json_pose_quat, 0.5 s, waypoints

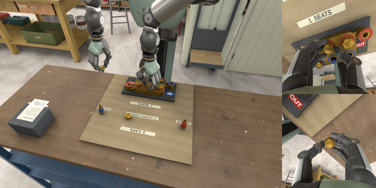R 389 -227 122, 3 -4 -100, 84 -55 5, 22, tips 0 -19 145, 23 12 145, 0 21 147, -23 14 145. L 417 23 75, 0 0 -100, -39 -92 0, 27, tips 0 22 145, 23 -13 145, 0 -23 147, -23 -12 144. Base. Camera 1013 140 618, -68 -18 -71, -24 97 -2
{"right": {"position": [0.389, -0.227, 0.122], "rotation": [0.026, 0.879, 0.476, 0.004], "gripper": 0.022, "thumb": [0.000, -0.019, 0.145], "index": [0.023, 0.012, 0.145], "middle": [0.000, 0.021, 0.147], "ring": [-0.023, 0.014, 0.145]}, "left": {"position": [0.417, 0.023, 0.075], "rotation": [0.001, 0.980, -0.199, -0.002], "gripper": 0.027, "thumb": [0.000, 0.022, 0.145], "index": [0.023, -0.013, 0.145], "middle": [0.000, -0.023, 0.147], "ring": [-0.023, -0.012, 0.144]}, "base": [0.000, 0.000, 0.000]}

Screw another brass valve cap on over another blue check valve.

{"right": {"gripper": 0.008, "thumb": [0.000, -0.012, 0.143], "index": [0.023, 0.013, 0.145], "middle": [0.000, 0.011, 0.144], "ring": [-0.023, 0.014, 0.146]}, "left": {"position": [0.421, 0.023, 0.084], "rotation": [0.000, 0.981, -0.193, 0.003], "gripper": 0.036, "thumb": [0.000, 0.025, 0.144], "index": [0.023, -0.017, 0.145], "middle": [0.000, -0.028, 0.147], "ring": [-0.023, -0.017, 0.144]}}
